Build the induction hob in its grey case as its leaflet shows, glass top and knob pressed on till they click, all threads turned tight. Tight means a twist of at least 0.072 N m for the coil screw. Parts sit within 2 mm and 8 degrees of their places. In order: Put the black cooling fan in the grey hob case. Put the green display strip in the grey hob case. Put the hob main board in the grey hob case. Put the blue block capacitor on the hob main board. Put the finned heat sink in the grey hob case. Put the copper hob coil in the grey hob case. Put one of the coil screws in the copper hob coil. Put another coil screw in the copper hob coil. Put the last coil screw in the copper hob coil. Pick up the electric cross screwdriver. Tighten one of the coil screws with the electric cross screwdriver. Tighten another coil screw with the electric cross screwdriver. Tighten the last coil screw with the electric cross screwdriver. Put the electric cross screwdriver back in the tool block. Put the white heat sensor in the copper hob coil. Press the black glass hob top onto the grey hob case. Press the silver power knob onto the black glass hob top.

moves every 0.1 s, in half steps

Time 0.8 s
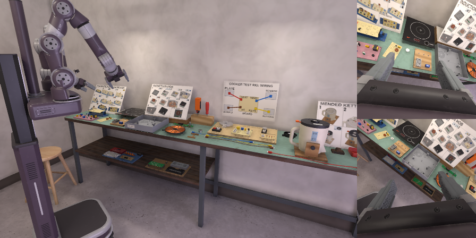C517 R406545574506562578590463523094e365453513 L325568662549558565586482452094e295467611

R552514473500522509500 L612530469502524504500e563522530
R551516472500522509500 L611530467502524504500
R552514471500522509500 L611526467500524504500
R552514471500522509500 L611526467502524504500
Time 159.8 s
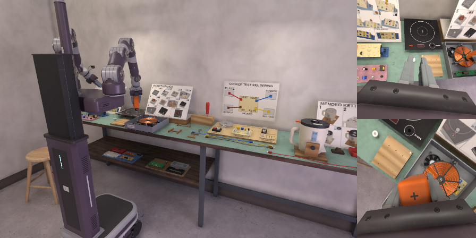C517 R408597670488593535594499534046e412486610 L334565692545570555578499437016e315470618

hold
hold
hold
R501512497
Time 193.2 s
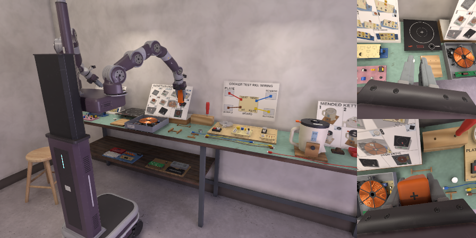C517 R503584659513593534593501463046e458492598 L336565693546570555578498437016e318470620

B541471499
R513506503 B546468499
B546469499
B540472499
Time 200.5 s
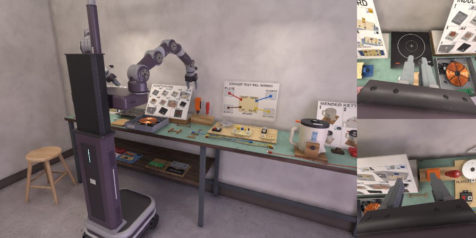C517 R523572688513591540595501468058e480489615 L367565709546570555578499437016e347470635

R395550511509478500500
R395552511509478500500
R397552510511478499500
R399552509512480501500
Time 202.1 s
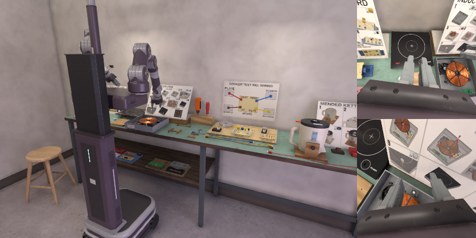C517 R446613697487577562598499522058e447513619 L366565709546570555578499437016e347470635

hold
hold
R501498497
hold
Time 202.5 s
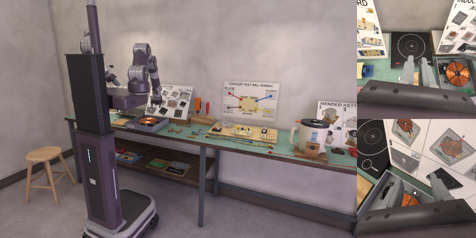C517 R446613697486577562597499523058e447514619 L366565709546570555577499437016e347470635

B498505500
B496514500
B492524500
B489534501
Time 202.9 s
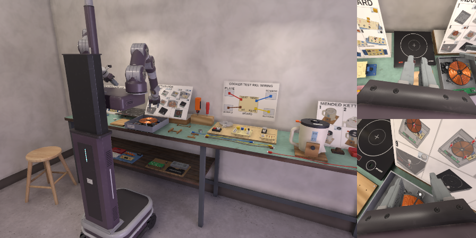C517 R439613698486577562597500523058e442514620 L360565710545570555578499437016e341470636

B486543501
B484550501
B481556501
B480561501
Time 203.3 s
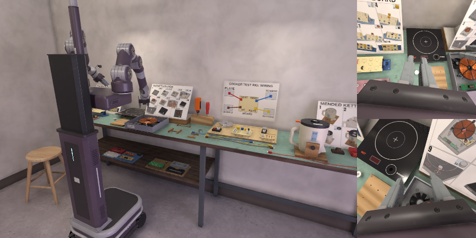C517 R416613702486577562597500523058e420514623 L337565714545570555578499437016e320470639

B479565501
B478567501
B478567502
B478566502
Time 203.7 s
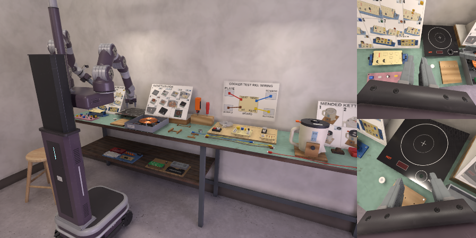C517 R386613707486577562597499524058e392514628 L306565718545570555578499437016e291470644

B479563501
B481558501
B483551501
B486544501
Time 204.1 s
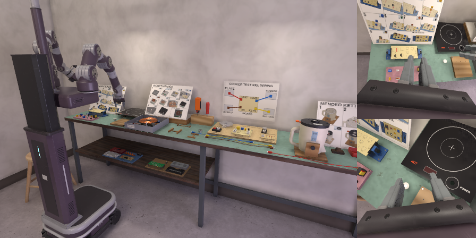C517 R361613711486577562597499524058e366514632 L281565722545570555578498438016e266470647

B489536500
B491526500
B494516500
hold
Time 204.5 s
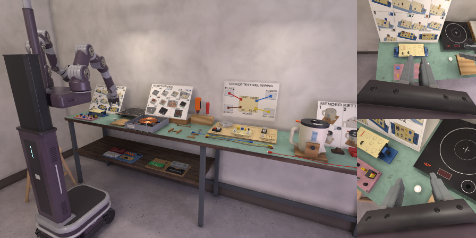C517 R351613712486577562597499524058e354514634 L271565723545570555578498438016e253470649

hold
hold
hold
hold
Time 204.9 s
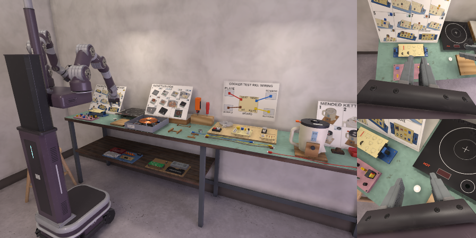C517 R351613712485577562597499524058e353514634 L272565723545570555578499438016e253470649

hold
hold
hold
R501502497
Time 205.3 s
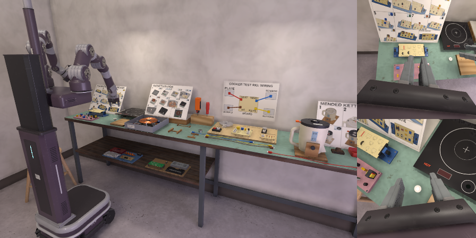C517 R351613712485577562597499524058e353514634 L272565723545570555578499438016e253470649

R501514497
R498532496
R498552496
R498560496501502502500
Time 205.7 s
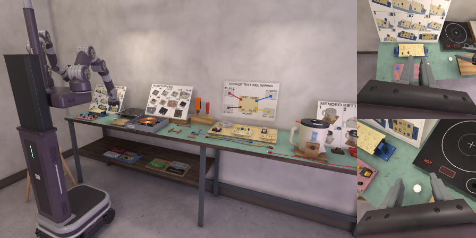C517 R351621712485577562597499524058e353520635 L272565723545570555578499438016e253470649

R498552496
R501536497
R501518497
hold
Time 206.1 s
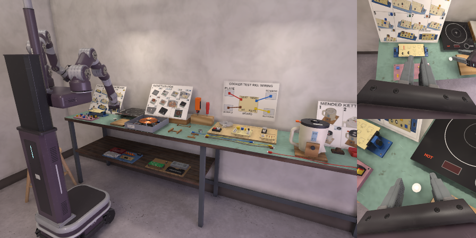C517 R351628712485577562597500523058e353528635 L272565723545570555578499438016e253470649

hold
hold
R496516497500500500482
R491534496
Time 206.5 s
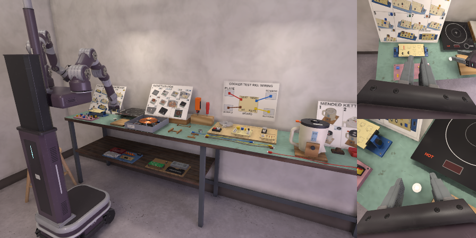C517 R350631712485577562597500523044e353529635 L272565723545570555578499438016e253470649

R491550496
R494552497501502497500
R495544496
R498532496
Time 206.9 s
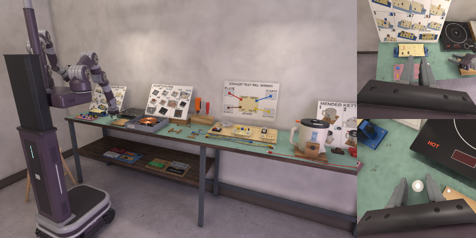C517 R348641712486577562597499523040e351539635 L272565723545570555578499438016e253470649

R501516497
hold
hold
hold
R499498498500500500483
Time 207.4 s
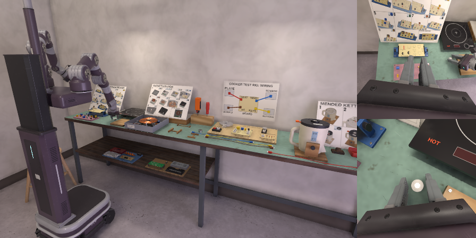C517 R349642712487577563597499522040e351542634 L272565723545570555578499438016e253470649

hold
hold
hold
hold
R501498497500500500495
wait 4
R504498498
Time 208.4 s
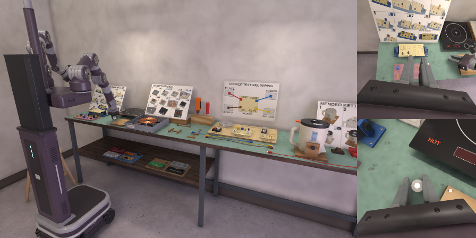C517 R348642712487577562597499522027e351542634 L272565723545570555578499438016e253470649

hold
hold
hold
R501476497
R506454495
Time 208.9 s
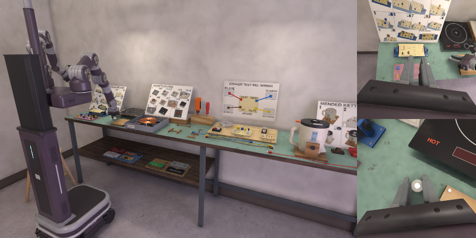C517 R349641712487577562597499522027e352540634 L272565723545570555578499438016e253470649

R536446482501506502500
R567452468501512502500
R591464458500516500500
R601474452500518500500
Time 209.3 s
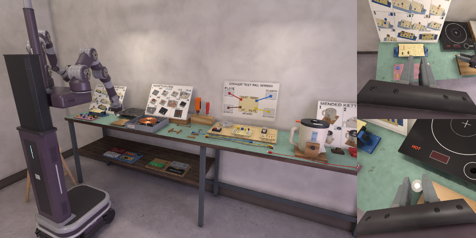C517 R360631706491576564599499515027e357530630 L272565723545570555578499438016e253470649

R607480449500518500500
R607480449500518500500
R607480449497520499500
R607478449497520499500
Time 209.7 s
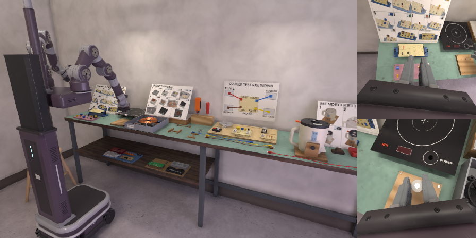C517 R382627696499577564600500502027e367525624 L272565723545570555578499438016e253470649

R607478449500520500500
R607478449500518500500
R607480449500518500500
R607478449500520500500
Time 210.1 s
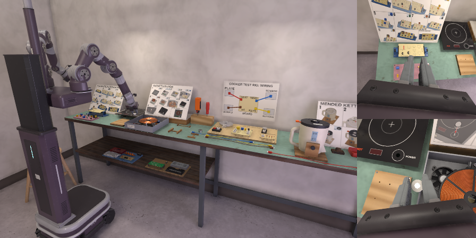C517 R404623686507577564599500489027e377520618 L272565723545570555578499438016e253470649

R606478448499520498500
R604480448499520498500
R599490451499518498500
R590504456500516500500
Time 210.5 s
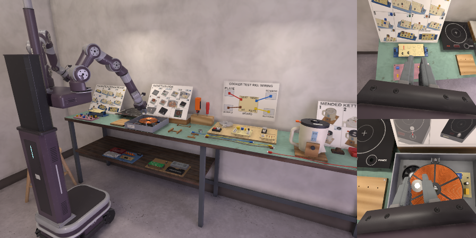C517 R425619676515577562597500476027e387518613 L272565723545570555578499438016e253470649

R560520471500512500500
R527532486
R506524495
hold
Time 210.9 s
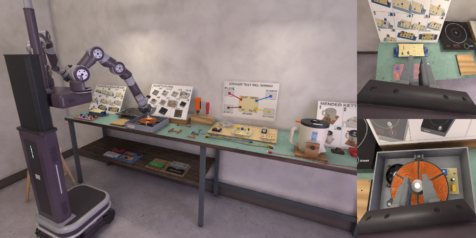C517 R433625672518577562596500471027e392523612 L272565723545570555578499438016e253470649

hold
hold
hold
hold
hold
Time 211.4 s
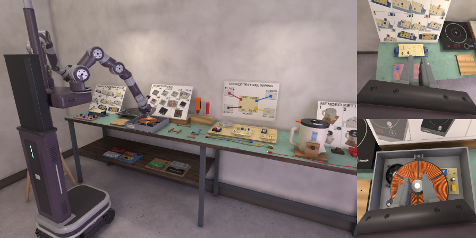C517 R433625672519577561596500471027e391523612 L272565723545570555578499438016e253470649

R497498499
hold
hold
hold
R497510499
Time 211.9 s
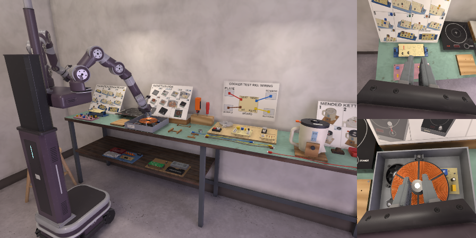C517 R433625672519577561596500471027e391523612 L272565723545570555578499438016e253470649

R495520498
R496524497
R496520497
R499510498
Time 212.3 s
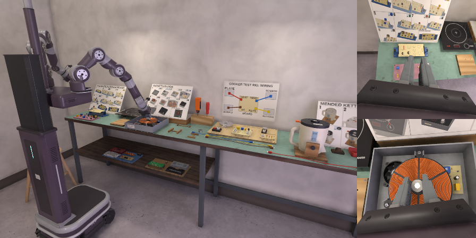C517 R432629672518577562596500471027e391527612 L272565723545570555578499438016e253470649

hold
hold
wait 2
R500498500
hold
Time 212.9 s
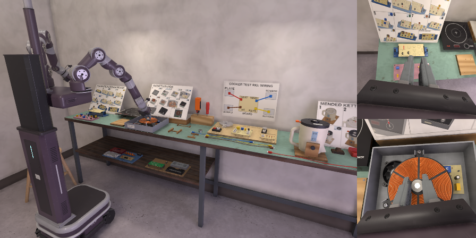C517 R432630672519577561596500471027e391528612 L272565723545570555578499438016e253470649

R502500499
R501504497
R501508497
R499508498
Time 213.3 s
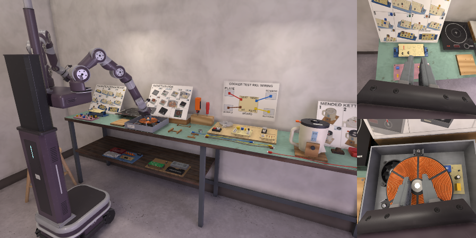C517 R433631672518577561596500471027e392529612 L272565723545570555578499438016e253470649

R499508498
R500496500
hold
hold
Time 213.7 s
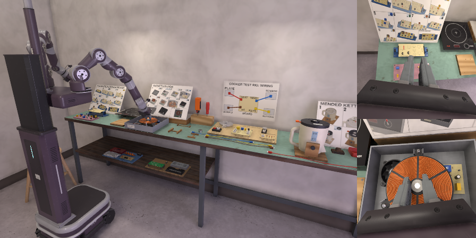C517 R433631672518577561596500471027e392529613 L272565723545570555578499438016e253470649

hold
R499498498
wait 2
R497500499
R497502499
R497504499
